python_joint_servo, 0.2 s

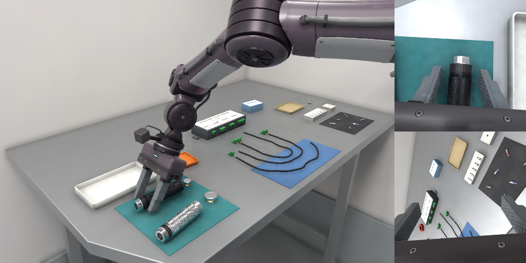R joints -28 61 52 128 -73 -8 159, 463 -373 245, 71 22 -67, -52 -48 -71, 110. L joints 93 36 -131 61 -72 -5 31, 555 471 21, -3 50 -87, 100 6 0, 50. Torso joints 734. Camera 2 756 472, 72 -56 -41, -62 -79 0
right.servo_j([-0.482, 1.059, 0.901, 2.233, -1.268, -0.144, 2.766])
right.gripper.move(0.110)
left.servo_j([1.625, 0.630, -2.285, 1.059, -1.250, -0.090, 0.549])
left.gripper.move(0.050)
torso.move(0.734)

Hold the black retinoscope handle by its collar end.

left.servo_j([1.625, 0.630, -2.284, 1.060, -1.251, -0.090, 0.550])
left.gripper.move(0.010)
